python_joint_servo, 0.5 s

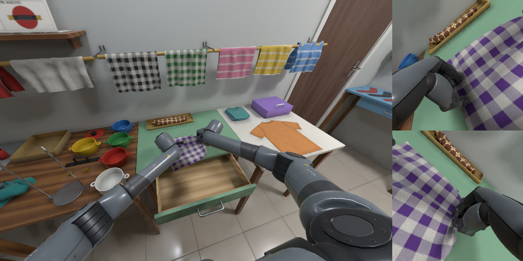R joints 42 45 -53 76 40 -45 38, 705 -238 795, 2 2 -100, 99 11 2, 0, tips 18 42 121, 24 57 124, 6 54 122, -14 43 57. L joints 49 8 -54 61 10 -67 66, 680 -23 797, 1 0 -100, -100 -9 -1, 33, tips 17 -22 124, 26 -72 125, 6 -71 124, -13 -40 67. Torso joints 643. Base. Head -17 40. Camera 129 -25 1408, 73 -23 -64, -30 -95 0
right.servo_j([0.729, 0.782, -0.922, 1.328, 0.699, -0.788, 0.666])
right.gripper.move(0.000)
right.move_thumb(0.018, 0.042, 0.121)
right.move_index(0.024, 0.057, 0.124)
right.move_middle(0.006, 0.054, 0.122)
right.move_ring(-0.014, 0.043, 0.057)
left.servo_j([0.848, 0.145, -0.941, 1.072, 0.181, -1.166, 1.145])
left.gripper.move(0.033)
left.move_thumb(0.017, -0.022, 0.124)
left.move_index(0.026, -0.072, 0.125)
left.move_middle(0.006, -0.071, 0.124)
left.move_ring(-0.013, -0.040, 0.067)
torso.move(0.643)
base.move(0.000, 0.000, 0.000)
head.move(-0.302, 0.699)

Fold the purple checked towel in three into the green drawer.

right.servo_j([0.731, 0.776, -0.926, 1.316, 0.705, -0.786, 0.661])
right.move_thumb(0.020, 0.060, 0.113)
right.move_index(0.023, 0.047, 0.120)
right.move_middle(0.006, 0.048, 0.119)
right.move_ring(-0.013, 0.042, 0.057)
left.servo_j([0.837, 0.144, -0.943, 1.076, 0.185, -1.167, 1.144])
left.gripper.move(0.000)
left.move_thumb(0.019, -0.050, 0.116)
left.move_index(0.024, -0.057, 0.121)
left.move_middle(0.006, -0.057, 0.120)
left.move_ring(-0.013, -0.040, 0.061)
